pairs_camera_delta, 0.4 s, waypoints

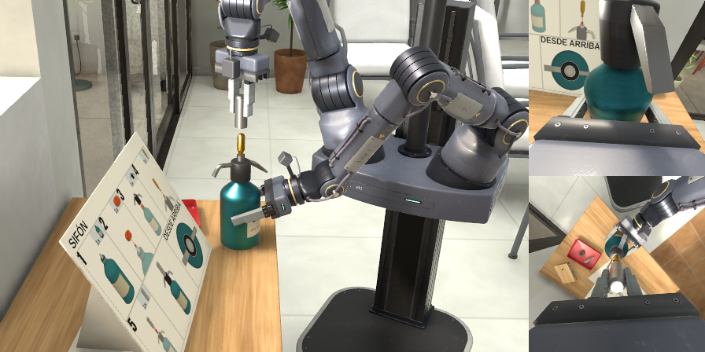R -49 -143 1337, -3 90 43, 78 29 -56, 27. L -61 77 1443, -94 31 12, -3 -43 90, 89. Base. Camera 773, 3 -90 -43

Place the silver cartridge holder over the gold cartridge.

R: position x=-1 y=+3 z=+5 rotation rx=+0.0 ry=-0.7 rz=-0.6 grip=-11 | L: position x=+0 y=+3 z=+2 rotation rx=+0.3 ry=+0.3 rz=-0.5 grip=-11 | base forward=+0 left=+0 turn_left=+0.0
